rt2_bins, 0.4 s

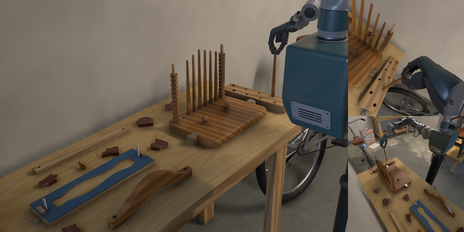R 447 -446 1037, 11 0 -99, 99 1 11, 0, tips 15 41 124, 24 58 125, 7 54 124, -10 40 59, -20 38 54. Base. Camera -337 947 1558, 63 -63 -46, -72 -69 -5

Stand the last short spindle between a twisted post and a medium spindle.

0 128 129 146 128 128 128 255 128 128 128 128 128 128 128 128 128 128 128 128 128 128 128 128 128 128
